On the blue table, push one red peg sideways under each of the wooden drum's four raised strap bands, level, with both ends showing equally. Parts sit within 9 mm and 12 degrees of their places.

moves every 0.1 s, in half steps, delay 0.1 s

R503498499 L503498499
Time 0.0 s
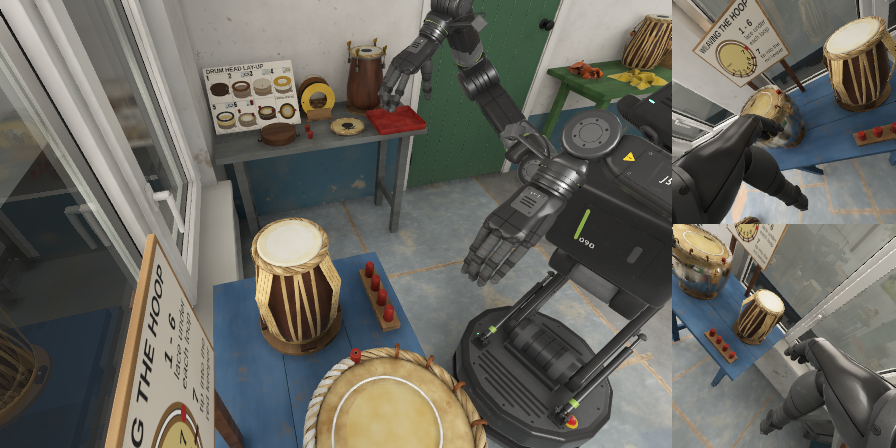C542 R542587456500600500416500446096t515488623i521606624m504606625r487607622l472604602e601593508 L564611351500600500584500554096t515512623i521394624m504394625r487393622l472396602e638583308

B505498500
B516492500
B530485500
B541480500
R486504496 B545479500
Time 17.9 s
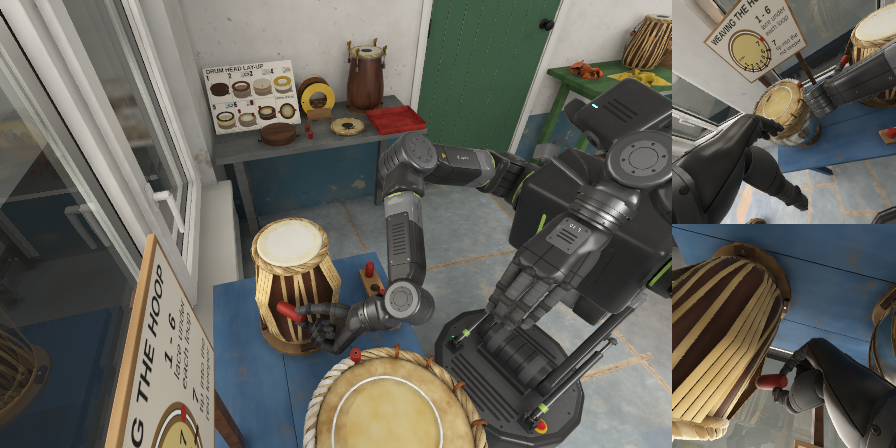C542 R479651347402495518493599488009t515531624i515564625m507545565r490542558l478541552e535600409 L567609330500600500584500554096t515512623i521394624m504394625r487393622l472396602e635584284

hold
hold
R494498506
R484500511
R476500516
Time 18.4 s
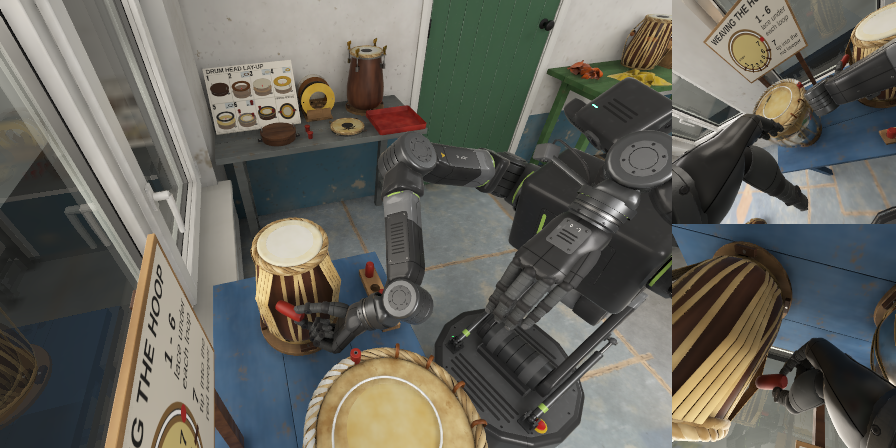C542 R478651348402495518493599488009t515531624i515564625m507545565r490542558l478541552e535600409 L567609330500600500584500554096t515512623i521394624m504394625r487393622l472396602e635584284

R476500516
R475498518
R473498517
R472498518
R472498518
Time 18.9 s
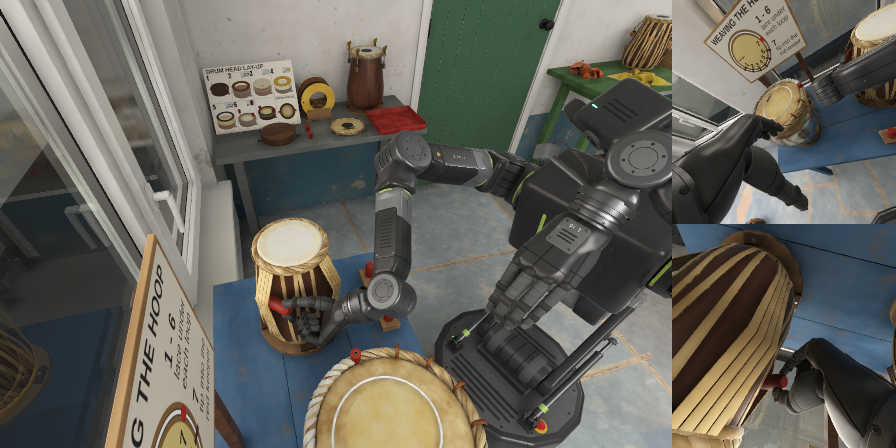C542 R471651351402495518493599488009t515531624i515564625m507545565r490542558l478541552e534601412 L567609330500600500584500554096t515512623i521394624m504394625r487393622l472396602e635584284

R476498516
R481500512
R488504509
R491506506
R496508502
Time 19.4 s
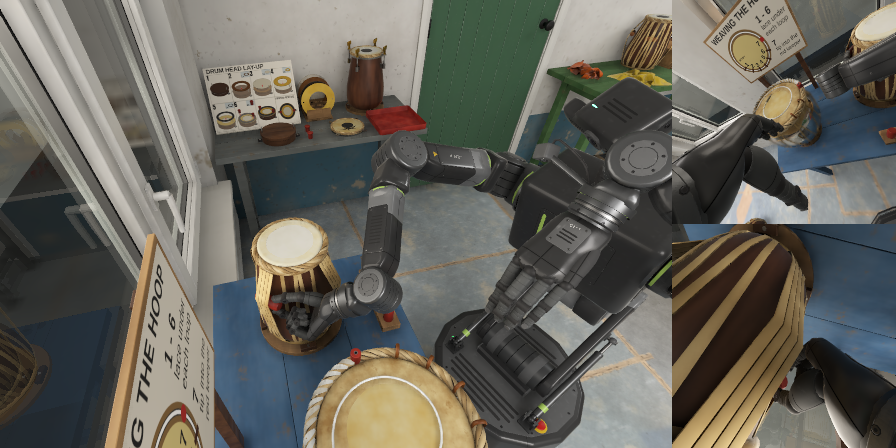C542 R466652354402495518493599488009t515530624i515563625m507545565r490542558l478541552e532602415 L567609330500600500584500554096t515512623i521394624m504394625r487393622l472396602e635584284

R499508502
R500506500
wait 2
Rt499506499i501497499
Rt499502500i500499500
Rt500499500i500501500
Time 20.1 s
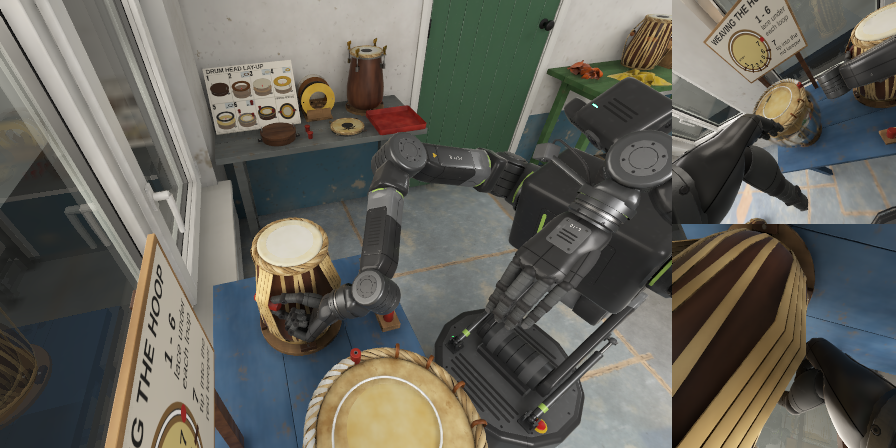C542 R466653355402495518493599488009t515529624i515562625m507545565r490542558l478541552e532603415 L567609330500600500584500554096t515512623i521394624m504394625r487393622l472396602e635584284

Ri499502500
Rt501499499i500503500
Rt501499499i500504500
Rt500496500i499507501m500500501r500500501l500499501
Rt499495500i499509501m500500502r500499504l500499504
Rt499497500i499509501m500497505
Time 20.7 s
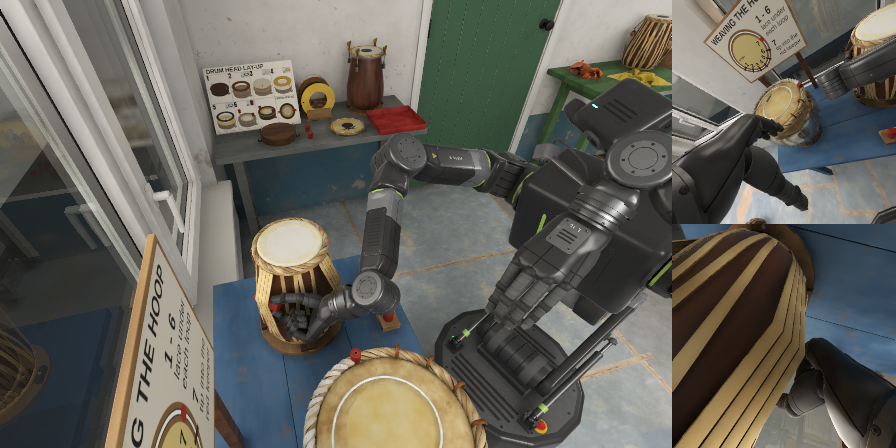C542 R466654354402495518493599488015t516525624i516565624m507545565r490542558l478541552e532603415 L567609330500600500584500554096t515512623i521394624m504394625r487393622l472396602e635584284

Rt500499500i500509501m500498505l500500503
R502498501m500500506r500500502
R509496496i499506501r500500502l500500502
R518496490m500501503r500500502
R527494483i500499500r500500502
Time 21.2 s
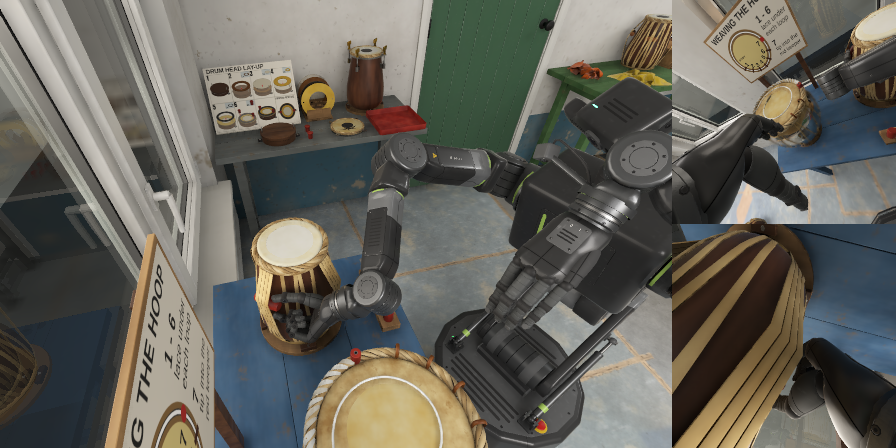C542 R467654354402495518493599488022t515522624i515575626m507543573r490541563l478540557e532603415 L567609330500600500584500554096t515512623i521394624m504394625r487393622l472396602e635584284

R532492482i500496499r500500502l501500501
R539488479
R542488477i500497500r500500501
R541488476l500499501
R537490478e503512480
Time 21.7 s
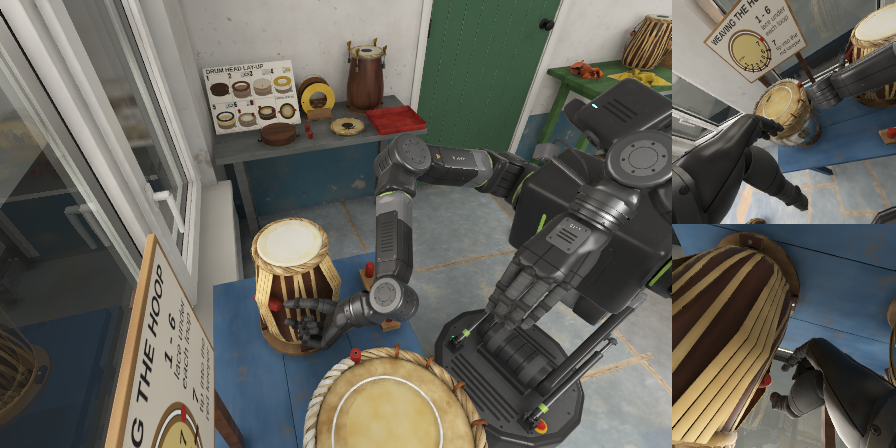C542 R474652349402495518493599488021t515522624i515572625m507544574r490541565l478540559e534602411 L567609330500600500584500554096t515512623i521394624m504394625r487393622l472396602e635584284

R523492488e497516489
R509498496l501500500
hold
hold
hold
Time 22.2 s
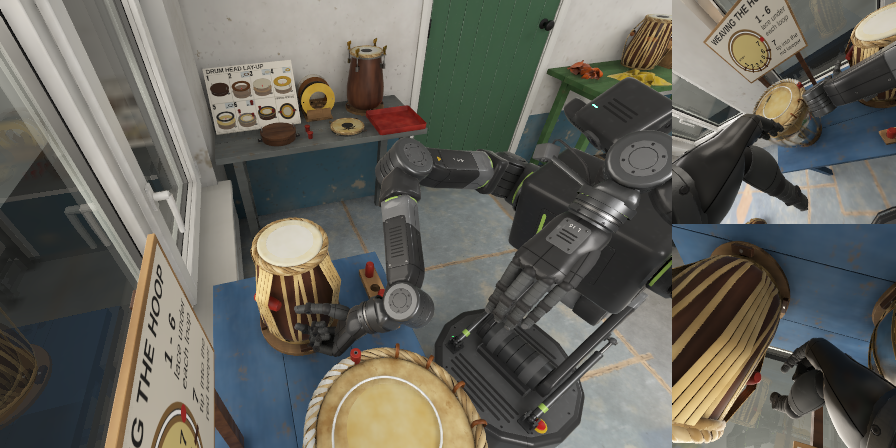C542 R479651346402495518493599488021t515522624i515571626m507544574r490540566l479539559e534603409 L567609330500600500584500554096t515512623i521394624m504394625r487393622l472396602e635584284

R509498508497498493500
R519500514495496485500
R529498518495494478500
R539498517495492474500
R547496515494490468500
R553494513491488464500
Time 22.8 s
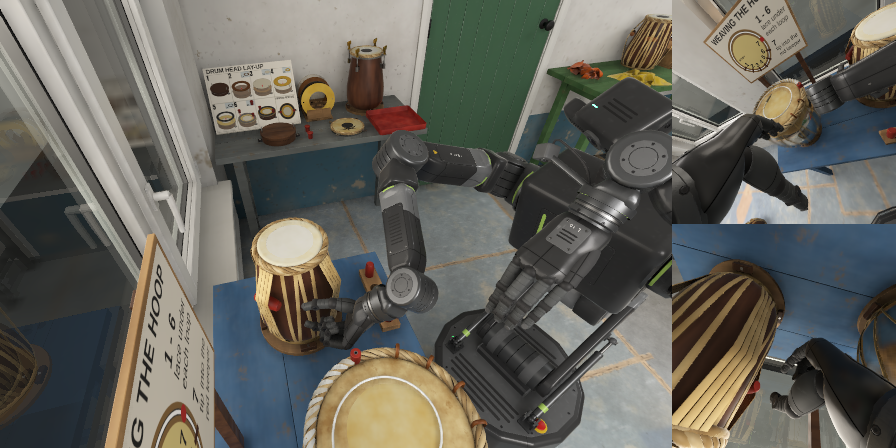C542 R484652348401509514507599485021t515522624i515571626m507544574r490540566l479539559e532601415 L567609330500600500584500554096t515512623i521394624m504394625r487393622l472396602e635584284

R556492515491488464500
R557492518491488464500
R556494520491488464500
R553494521493488465500
R551496524492488467500e494504548
